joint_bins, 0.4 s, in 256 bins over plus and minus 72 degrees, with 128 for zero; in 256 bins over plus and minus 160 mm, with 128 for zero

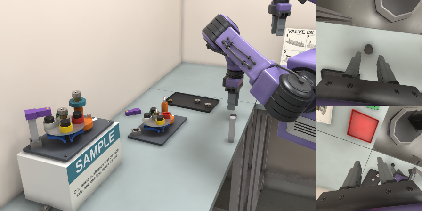R joints 135 66 72 99 -11 -144 36, 449 -350 325, 0 0 -100, -82 57 0, 40. L joints 117 -5 55 83 -34 -72 111, 457 -78 66, 0 1 -100, -35 94 1, 40. Torso joints 692. Base. Camera -313 1036 653, 68 -61 -41, -68 -74 -1

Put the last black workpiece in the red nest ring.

128 128 128 128 128 128 128 108 127 127 127 127 128 128 128 109 128 128 128 128
